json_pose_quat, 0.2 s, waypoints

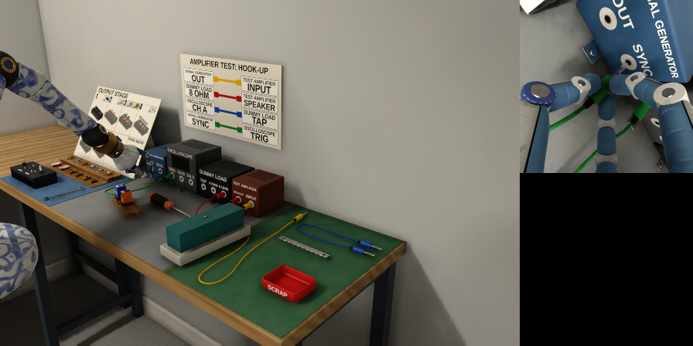R 638 320 53, 69 23 -69, 60 -72 36, 12, tips 0 -15 146, 11 6 145, -13 8 146. Base. Camera 110 -1204 631, 51 79 -35, 84 -55 -1
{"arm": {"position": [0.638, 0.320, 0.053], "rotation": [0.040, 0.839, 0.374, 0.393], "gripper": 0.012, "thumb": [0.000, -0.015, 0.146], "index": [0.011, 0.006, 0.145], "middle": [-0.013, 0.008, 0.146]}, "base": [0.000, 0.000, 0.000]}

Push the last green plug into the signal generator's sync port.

{"arm": {"position": [0.641, 0.319, 0.052], "gripper": 0.000, "thumb": [0.000, -0.012, 0.145], "middle": [-0.011, 0.005, 0.145]}}
